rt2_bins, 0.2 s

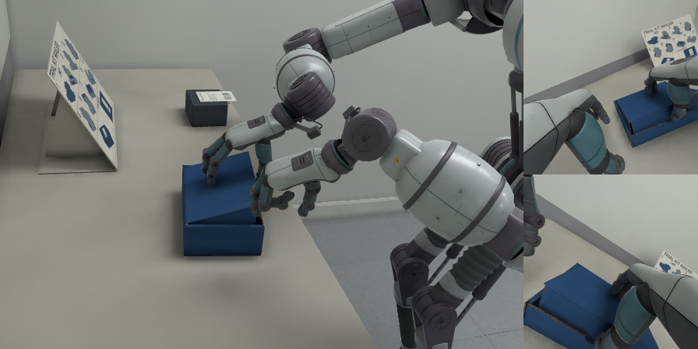R 666 107 108, 16 -1 -99, 99 0 16, 87, tips 22 4 154, 30 112 155, 5 112 154. L 597 291 154, 1 -26 -96, -100 -2 0, 48, tips 21 -11 153, 21 -105 155, 9 -54 93. Base. Camera 819 1204 772, -16 -85 -50, -99 13 10

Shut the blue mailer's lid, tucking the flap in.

0 128 128 128 129 130 128 73 128 128 128 128 128 128 129 128 129 128 128 128 128 128 128 153 128 128 128 128 128 128 128 128 128 128 128 128
